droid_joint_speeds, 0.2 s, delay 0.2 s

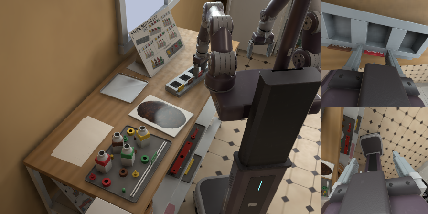R joints -18 11 13 127 0 29 18, 335 -101 261, 0 0 -100, 0 -100 0, 94. L joints -4 50 32 72 0 25 46, 491 160 54, 0 0 -100, 66 -75 0, 64. Torso joints 877. Base. Camera -969 576 1165, 73 -9 -68, -12 -99 0

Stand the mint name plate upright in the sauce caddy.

[0.00, -0.01, 0.00, 0.01, 0.00, -0.01, 0.00, 0.00, 0.01, -0.22, 0.00, 0.15, 0.00, 0.06, -0.01, 0.32, 0.001, 0.000, 0.000, 0.00]
